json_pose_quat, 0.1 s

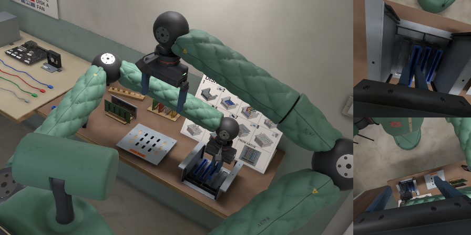R 426 -1 484, 0 0 -100, 0 100 0, 110. L 707 -121 55, -1 0 -100, -5 100 0, 14. Base. Camera -243 -410 1034, 70 37 -61, 55 -82 13
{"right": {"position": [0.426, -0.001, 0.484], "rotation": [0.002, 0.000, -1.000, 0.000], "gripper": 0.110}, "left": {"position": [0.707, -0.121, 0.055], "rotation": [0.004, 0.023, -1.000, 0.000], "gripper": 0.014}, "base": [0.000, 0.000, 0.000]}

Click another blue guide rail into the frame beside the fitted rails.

{"right": {"position": [0.425, 0.000, 0.484]}, "left": {"position": [0.707, -0.121, 0.036], "gripper": 0.000}}
